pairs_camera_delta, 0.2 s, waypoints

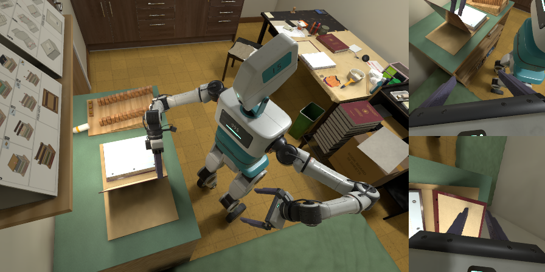R -205 168 1023, 5 96 27, 32 25 -92, 52. L 193 286 931, -56 14 82, 51 -72 47, 128. Base. Camera 1151, 12 -58 -80

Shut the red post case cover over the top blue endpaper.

R: position x=-18 y=-47 z=+20 rotation rx=-11.1 ry=+2.6 rz=-4.0 grip=-1 | L: position x=+0 y=+0 z=+0 rotation rx=-0.3 ry=+0.1 rz=-0.1 | base forward=+0 left=+0 turn_left=+0.0
